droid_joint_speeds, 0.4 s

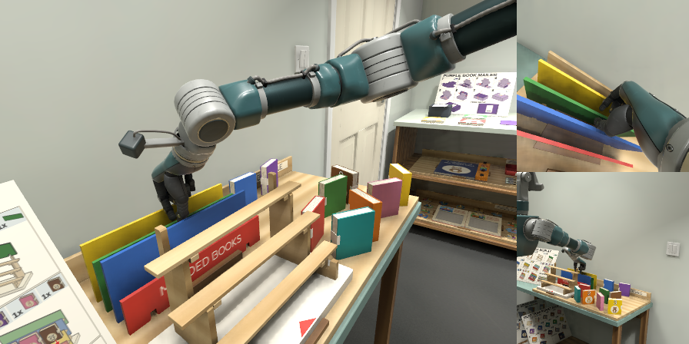R joints 67 11 -86 74 32 -73 78, 641 66 122, 0 0 -100, 99 -12 0, 8, tips 15 30 124, 15 62 126, 6 44 74, -10 40 67, -22 39 60. Torso joints 788. Base. Camera 219 344 373, 59 -74 -34, -79 -61 -5

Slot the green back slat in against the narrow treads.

[0.00, -0.01, -0.06, -0.04, 0.01, 0.06, 0.04, 1.00, 0.000, 0.016, 0.000, 0.003, -0.019, 0.000, 0.000, 0.000, 0.000, 0.000, 0.000, 0.000, 0.000, 0.000, 0.000, -0.002, 0.000, 0.000, 0.000]
